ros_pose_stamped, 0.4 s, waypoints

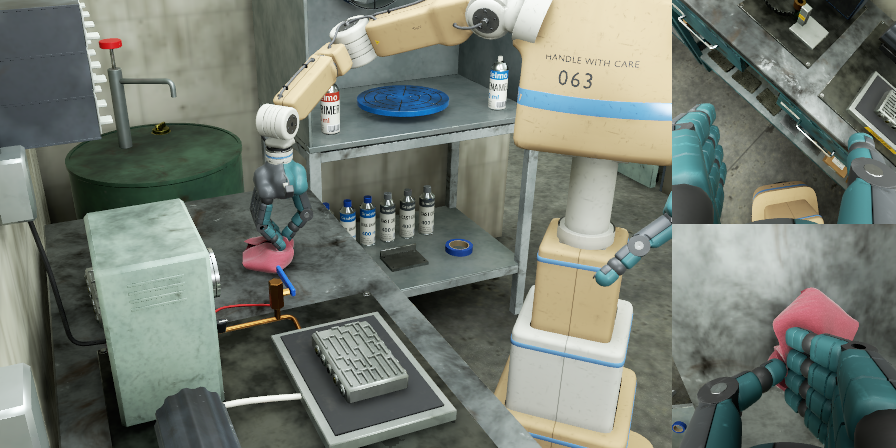R 288 -640 59, 1 0 -100, 62 -79 1, 0, tips 0 -11 176, 43 12 182, 14 12 182, -14 12 182, -43 12 182. L 594 176 248, 53 -21 -82, -6 -98 21, 156, tips 0 97 180, 43 -93 183, 14 -93 183, -14 -93 183, -43 -93 183. Camera 1656 127 837, -82 -38 -44, -41 91 -2
right_pose: {position: {x: 0.2879, y: -0.6397, z: 0.0592}, orientation: {x: 0.945, y: 0.326, z: 0.004, w: 0.004}}
right_gripper: {position: 0.0000}
right_thumb: {thumb_x: 0.0000, thumb_y: -0.0107, thumb_z: 0.1760}
right_index: {index_x: 0.0427, index_y: 0.0124, index_z: 0.1815}
right_middle: {middle_x: 0.0142, middle_y: 0.0124, middle_z: 0.1816}
right_ring: {ring_x: -0.0142, ring_y: 0.0124, ring_z: 0.1816}
right_little: {little_x: -0.0427, little_y: 0.0123, little_z: 0.1815}
left_pose: {position: {x: 0.5944, y: 0.1760, z: 0.2480}, orientation: {x: 0.954, y: 0.000, z: 0.279, w: 0.109}}
left_gripper: {position: 0.1564}
left_thumb: {thumb_x: 0.0000, thumb_y: 0.0966, thumb_z: 0.1802}
left_index: {index_x: 0.0427, index_y: -0.0934, index_z: 0.1834}
left_middle: {middle_x: 0.0142, middle_y: -0.0934, middle_z: 0.1834}
left_ring: {ring_x: -0.0142, ring_y: -0.0934, ring_z: 0.1834}
left_little: {little_x: -0.0427, little_y: -0.0934, little_z: 0.1834}

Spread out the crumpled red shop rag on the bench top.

right_pose: {position: {x: 0.2623, y: -0.6074, z: 0.0432}, orientation: {x: 0.945, y: 0.327, z: 0.005, w: -0.001}}
right_thumb: {thumb_x: 0.0000, thumb_y: 0.0064, thumb_z: 0.1672}
right_index: {index_x: 0.0427, index_y: 0.0051, index_z: 0.1786}
right_middle: {middle_x: 0.0142, middle_y: 0.0052, middle_z: 0.1786}
right_ring: {ring_x: -0.0142, ring_y: 0.0051, ring_z: 0.1786}
right_little: {little_x: -0.0427, little_y: 0.0051, little_z: 0.1786}
left_pose: {position: {x: 0.5952, y: 0.1758, z: 0.2477}, orientation: {x: 0.954, y: 0.000, z: 0.279, w: 0.109}}
